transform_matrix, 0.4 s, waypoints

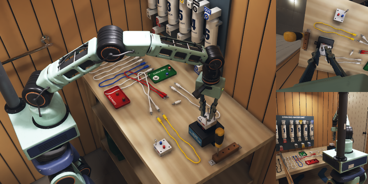R 574 -322 1032, -1 0 -100, -50 87 1, 23. Base. Camera -32 -977 2037, 31 64 -70, 86 -50 -9
matrix: -0.866 -0.500 -0.006 0.574 -0.500 0.866 0.002 -0.322 0.004 0.005 -1.000 1.032; gripper: 0.023
base: 0.000 0.000 0.000

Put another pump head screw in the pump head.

matrix: -0.866 -0.500 -0.001 0.574 -0.500 0.866 -0.001 -0.323 0.001 -0.001 -1.000 1.002
